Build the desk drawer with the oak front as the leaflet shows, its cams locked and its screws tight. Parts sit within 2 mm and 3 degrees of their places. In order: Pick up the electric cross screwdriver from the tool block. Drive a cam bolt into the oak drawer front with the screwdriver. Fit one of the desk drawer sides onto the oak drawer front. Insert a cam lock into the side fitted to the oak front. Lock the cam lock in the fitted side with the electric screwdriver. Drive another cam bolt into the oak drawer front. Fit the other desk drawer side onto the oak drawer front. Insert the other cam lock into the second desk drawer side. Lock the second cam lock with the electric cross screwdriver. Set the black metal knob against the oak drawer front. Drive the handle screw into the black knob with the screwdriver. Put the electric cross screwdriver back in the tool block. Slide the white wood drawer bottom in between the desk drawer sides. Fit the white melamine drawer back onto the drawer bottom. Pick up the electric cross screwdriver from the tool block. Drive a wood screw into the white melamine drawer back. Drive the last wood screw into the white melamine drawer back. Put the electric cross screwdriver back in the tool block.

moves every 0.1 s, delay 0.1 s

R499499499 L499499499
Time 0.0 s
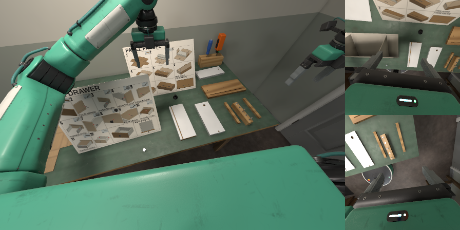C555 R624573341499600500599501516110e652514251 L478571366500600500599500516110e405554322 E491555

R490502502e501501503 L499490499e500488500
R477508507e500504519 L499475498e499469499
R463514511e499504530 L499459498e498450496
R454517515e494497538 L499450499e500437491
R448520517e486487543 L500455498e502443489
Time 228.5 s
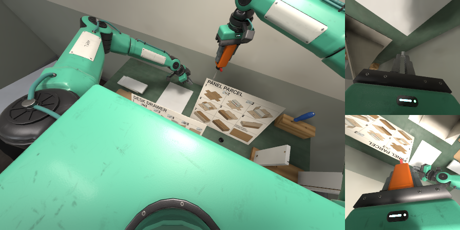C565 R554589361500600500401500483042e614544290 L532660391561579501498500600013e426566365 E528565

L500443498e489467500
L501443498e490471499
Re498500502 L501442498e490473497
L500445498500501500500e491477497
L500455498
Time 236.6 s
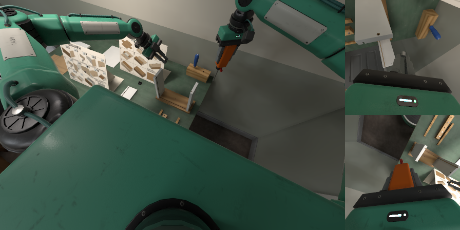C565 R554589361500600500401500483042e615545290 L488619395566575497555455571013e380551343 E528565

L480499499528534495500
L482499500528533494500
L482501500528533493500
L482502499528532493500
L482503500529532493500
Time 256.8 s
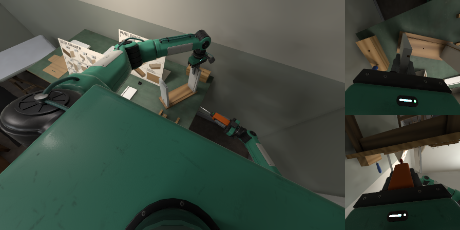C565 R575678331424505564436500424042e611634212 L536647401500600500418500443015e451585362 E528565

L488498517500481500500
L488498516500481500500
L486498515500481500500
L485498514500481500500
L484498512500482500500
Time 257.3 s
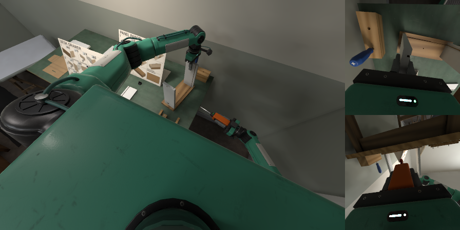C565 R575678331424505564436500424042e611634212 L530647411500600500442500418015e449585362 E528565

L483498510499482500500
L483498509499481499500
L482497508499481499500e491498501
L482498506499482500500
L481498505499481500500
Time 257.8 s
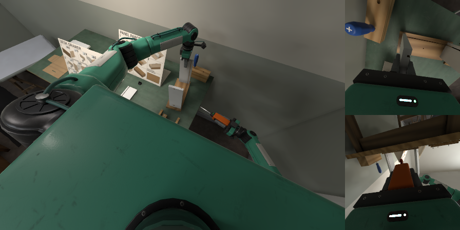C565 R575678331424505564436500424042e612634212 L521647417501600500473500404015e444585363 E528565

L481497502499481499500
L480497500500481499500
L480497499499482499500
L480497498499482499500
L480497496499482500500
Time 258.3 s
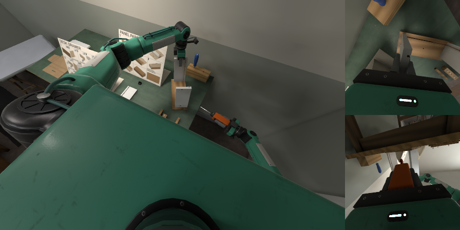C565 R575678331424505564436500424042e612634212 L511647419501600500508500400015e436586362 E528565

L481497495499482500500
L481497493500482499500
L480497492500481499500
L481498490499482499500e482499496
L483498488499482499500
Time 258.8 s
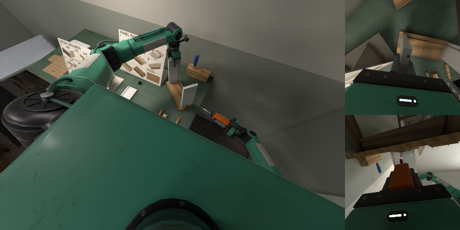C565 R575678331424505564436500424042e612634212 L500647417501600501542501409015e425587359 E528565

L482497486499481499500
L482497485500481499500
L482497483500482499500
L484498483500483499500
L490497488499490499500
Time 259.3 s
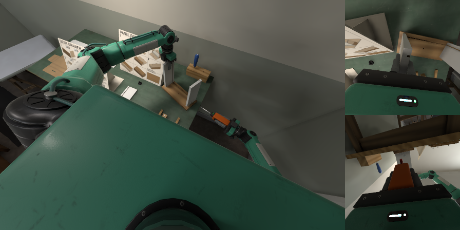C565 R576678331424505564436500424042e612634212 L490647410501600501570500429015e413588355 E528565

L497497495500496499500
hold
hold
hold
L500497499500500499527
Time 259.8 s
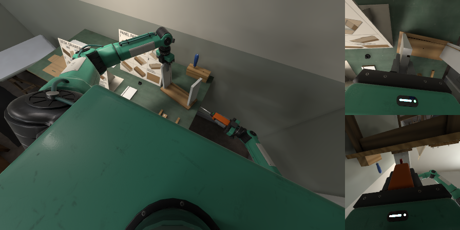C565 R576678332424505564436500424042e612634212 L488647407501600501577500436015e410588354 E528565

hold
hold
L500500498
L500497498
L499482498
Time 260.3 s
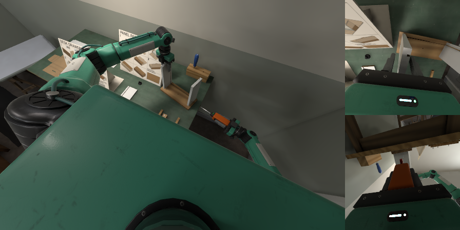C565 R576678332424505564436500424042e612634213 L488647407501600501577500436042e409588354 E528565

L499464499
L499456498
L499458498
L499474498
L500490499
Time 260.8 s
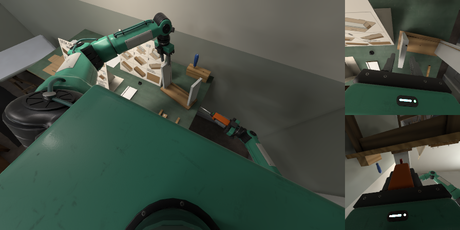C565 R576678332424505564436500424042e612634213 L488630407502600501577500436042e408582356 E528565

hold
hold
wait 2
L500498498
hold
hold
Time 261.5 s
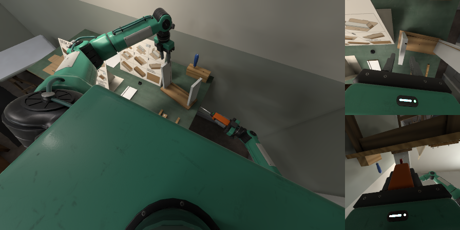C565 R576678332424505564436500424042e612634212 L488628407501600501577500436042e408582356 E528565

L500499498
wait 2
L510490490498506498500
L522480481497513496500e509496505
L534471472495523492500e513494507
L540468466494531488540
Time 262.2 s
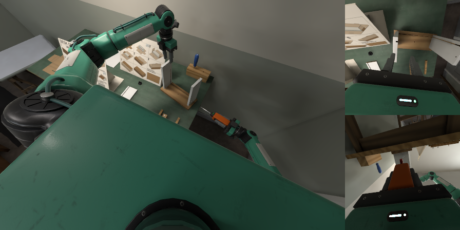C565 R576678332424505564436500424042e612634212 L494623402506600497567494426042e410581357 E528565

L543475462494536485540
L544488462495537483540
L542503464497536481539
L540515466499536479500
L536527469500536477500
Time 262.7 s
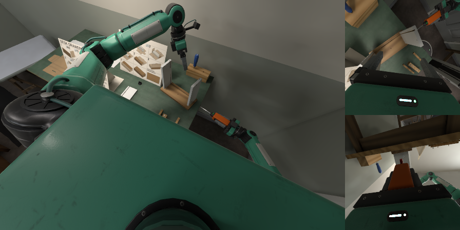C565 R575678332424505564436500424042e612634213 L517617383527594478502476403108e418584359 E528565

L531535473502534476500
L524545478503531476500
L517553484504528477500
L509559491504520482500e504529484
L503560496503512488500
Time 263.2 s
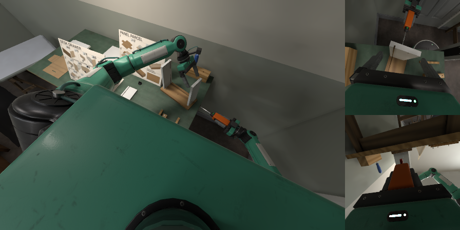C565 R576678332424505564436500424042e612634213 L530637372545581461445491417108e422601352 E528565

L500561499502506494500
L500560499
L500548499
L499535499
L499517499501499500500
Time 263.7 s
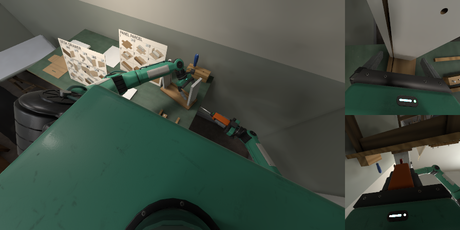C565 R575678332424505564435500424042e612634212 L531670371548576457435499424108e426613345 E528565

L499505499
hold
hold
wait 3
L499499500
hold
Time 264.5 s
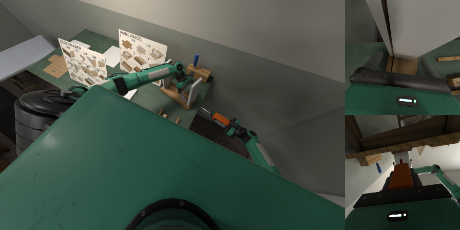C565 R576678332424505564436500424042e612634213 L531673371549577458435500424108e427614344 E528565

hold
hold
L503509494
L507519490
L508521489500501500500
L508516491
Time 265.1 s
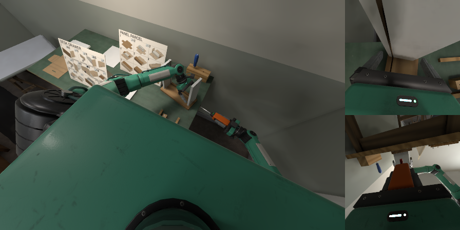C565 R576678332424505564436500424042e612634213 L532676370549577458435500424108e429616343 E528565

L506512493
L505508494
L502504496
hold
hold
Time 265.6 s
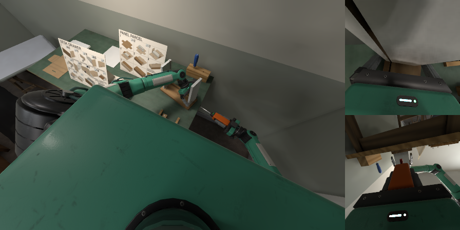C565 R575678332424505564436500424042e612634213 L536684366548577458434500425108e432619341 E528565

L500499499500500499460
L500499499500500499460
L499499499500500500460
L499499500500500500490
L499499500500500500490
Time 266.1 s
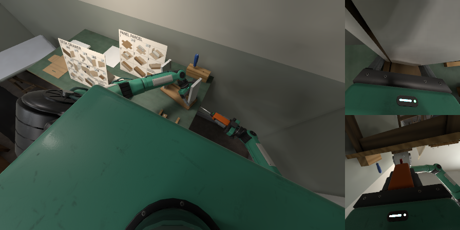C565 R575678332424505564436500424042e612634213 L536684366549576458434500425090e432619341 E528565

L499499500500500500490
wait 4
R494499502 L499499500500498500500
R488499504500501501500 L499499500500497500500e498498502
R485499505
R487499505
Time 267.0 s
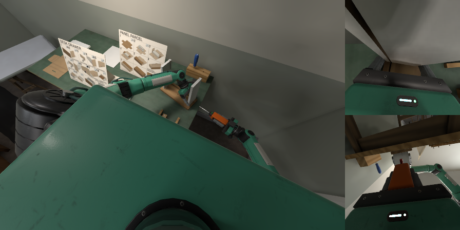C565 R573678333424505565435500424042e610635213 L536684366550576459436500423090e432619341 E528565

R492499503
hold
hold
hold
R494499505
R489500511 L499500500
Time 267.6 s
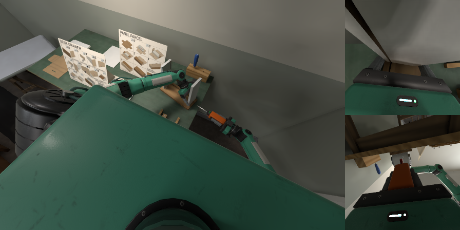C565 R570679335424505565435500424042e609636214 L536684366550576459436500423090e431619341 E528565

R486500514 L499501500
R487500513
R490500510 L499502500
R493500506
R494499504
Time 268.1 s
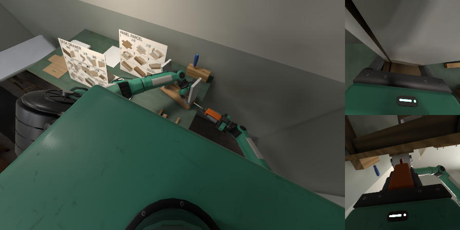C565 R564679341424505565435500424042e605637220 L536684367550576459436500423090e432619341 E528565

R495499503
hold
hold
hold
R499499501500499499500
hold
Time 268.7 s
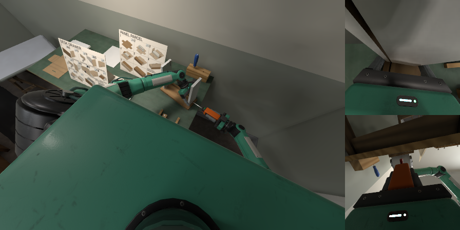C565 R562679342424505565435500424042e604638222 L536684367550576459436500423090e432619341 E528565

R499498501501499500500
hold
hold
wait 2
R499499500
R498499500
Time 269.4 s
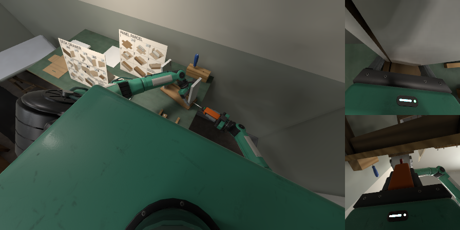C565 R562679343423505564436501423042e604638223 L536684367550576459436500423090e432619341 E528565

hold
R499499500
R499499500
hold
R499499501
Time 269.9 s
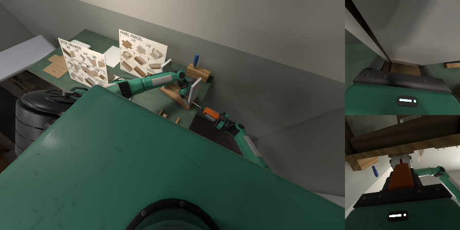C565 R561680343423505564436501423042e604638223 L536684367550576459436500423090e432619341 E528565

hold
R499499500
R499499499
R499499500
R499499500
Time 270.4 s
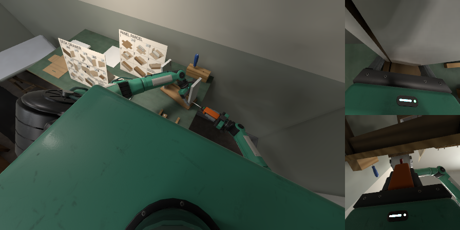C565 R561679344424504564436501423042e604638224 L536684367550576459436500423090e432619341 E528565

hold
hold
R500499499
R501499498499500499500
hold
R500501499
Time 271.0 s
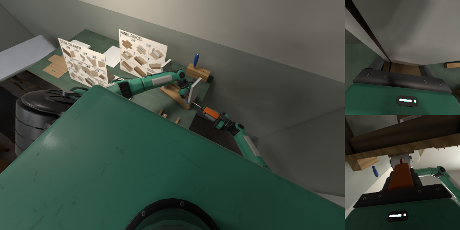C565 R561679343423505564436500423042e604638223 L536684367550576459436500423090e432619341 E528565

R499501500
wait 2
R500500499499500499500
hold
R499500500
hold
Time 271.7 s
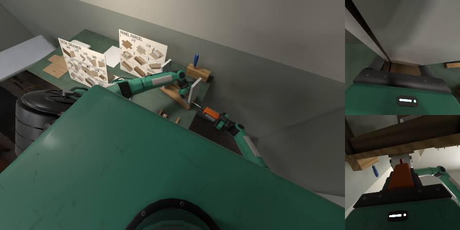C565 R561680343424504564436500424042e603638223 L536684367550576459436500423090e432619341 E528565

R499500501
R499500500
R499500500
hold
R498500501
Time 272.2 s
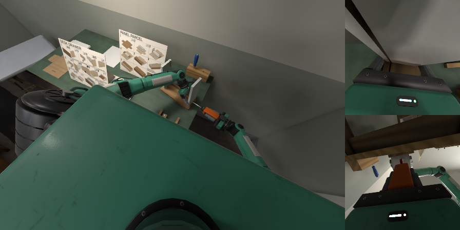C564 R561680344424504564436500423042e603638224 L536684367550576459436500423090e432619341 E528565

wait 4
R497500502
hold
hold
R496500502
hold
hold
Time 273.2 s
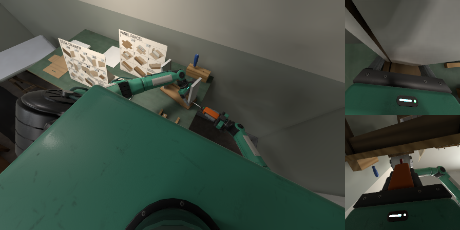C564 R561680344423504564436500423042e603638224 L536684367550576459436500423090e432619342 E528565

hold
hold
hold
hold
R495500503
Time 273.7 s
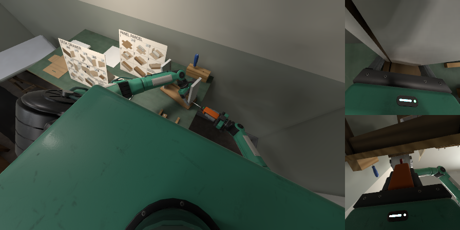C564 R561680344424504564436500423042e603638224 L536684367550576459436500423090e432619341 E528565

R493500505
R491500506
R489500507 L501502497500500500500
R489500507
R489500507
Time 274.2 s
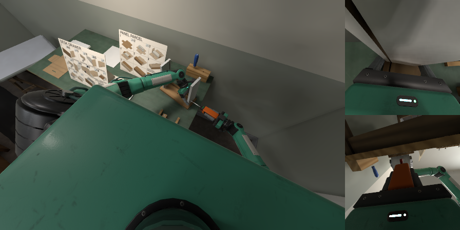C565 R560680345423504564436500423042e602638225 L535684368550577459436500423090e431618342 E528565

R488500507
R488500507
R488500507
R487500508
hold
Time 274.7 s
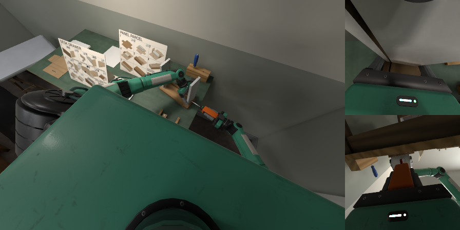C564 R559680346423503564436502423042e601639226 L534684369550577459436500423090e431618342 E528565

R487500508
hold
hold
hold
hold
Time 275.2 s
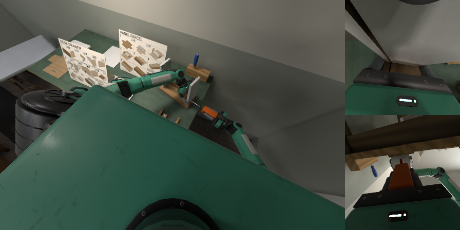C564 R559680346423503564436503423042e601639226 L534684369549577459436500423090e431618342 E528565

hold
hold
R487500508
hold
R486500508
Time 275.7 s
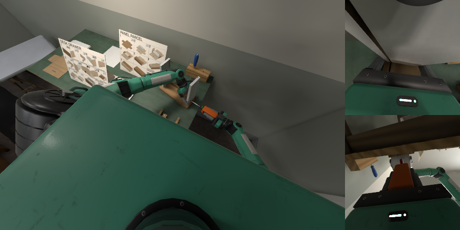C564 R559680346423503564436503423042e601639226 L534684369549577459436500423090e431618342 E528565

hold
hold
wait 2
R486499509
hold
R487500508
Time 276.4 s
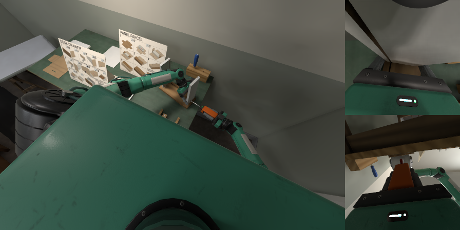C564 R559680346423503564436503423042e601639227 L534684369549577459436500423090e431618342 E528565

R487500508
hold
hold
R491499504
R494499501
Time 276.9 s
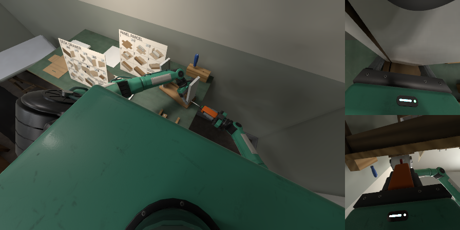C565 R558680346423503564436503423042e601639227 L534684369549577459436500423090e431618342 E528565

R498499498
R502499496
R505499494
R507499493
R511499489 L504500494
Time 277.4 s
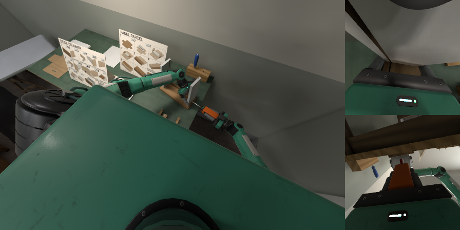C565 R560680344424504565435500424042e602638224 L535684368550577459436500423090e432618341 E528565

R515498486 L502499495500500500518
R519496483 L502499496
R520496482
R513497487
L498497500
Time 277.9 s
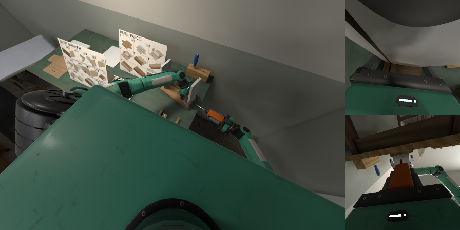C565 R567679338424506564436500424042e607637217 L536684366550577459436500423108e431619341 E528565

L493489505
L488480509
L488473508
L491473505
L495482502
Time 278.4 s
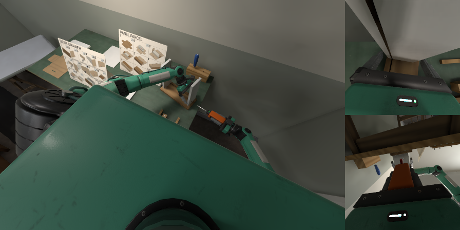C565 R569679336424506564436500423042e607636216 L533678369550577459437500423108e427616342 E528565

hold
hold
hold
L500499499
hold
L500491499
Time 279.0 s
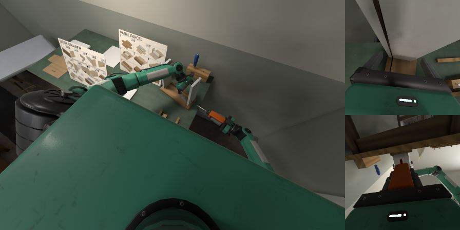C565 R569679336424506564436500423042e607636216 L531672370550577459437500423108e426614343 E528565

L499477500
R499491497499499500500 L498461500
R498477493498497499500e518489494 L498449499
R488465489497491494500e531478497 L499442499
R471459488496483486500e540468510 L498440500
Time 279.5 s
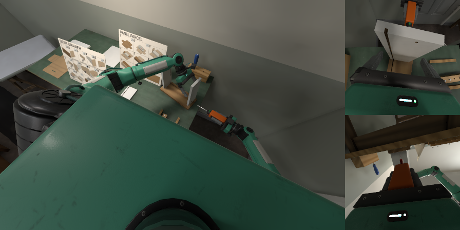C565 R569673334422509561438500421042e611634214 L531654370550577460437500423108e423610346 E528565

R462460488498477480500e541464524 L496441502501500501500
R463462489502475477500 L490444507503500504500
R467465490506474476500 L481450515505500508500e496470516
R470468491509474477500 L471460524507499510500e493467515
R471468492512473479500 L463472532508499511500
